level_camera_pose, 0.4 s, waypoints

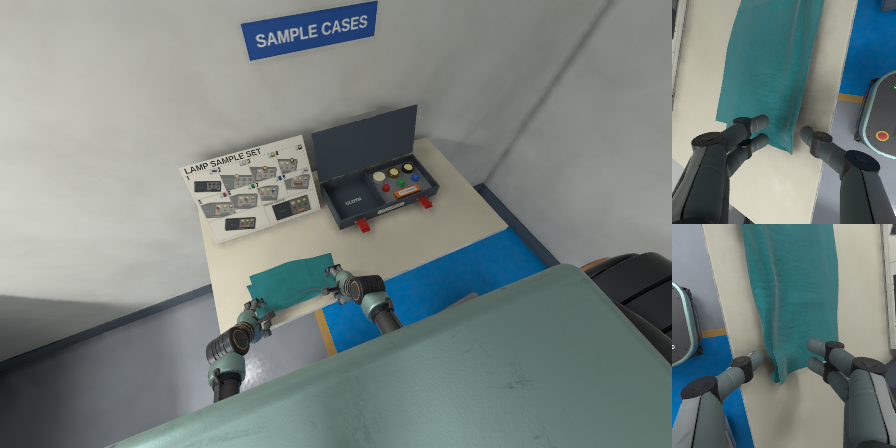R -9 856 314, -38 84 38, -22 -48 85, 47, tips 0 -31 145, 12 33 147, -12 33 147. L -228 858 216, 7 84 54, 47 44 -76, 33, tips 0 26 146, 12 -24 147, -12 -25 147. Base. Head -20 57. Camera 887, 0 84 54, 100 0 0
R498714328462584538478452585047t500500500i500500500m500500500 L443715304507584554547544424033t500500500i500500500m500500500 B500500500 E500500

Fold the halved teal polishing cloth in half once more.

R499712326459583537479452585058t500491501i500502500m500502500 L444712302511583554549543424036t500501500i500498500m500499500
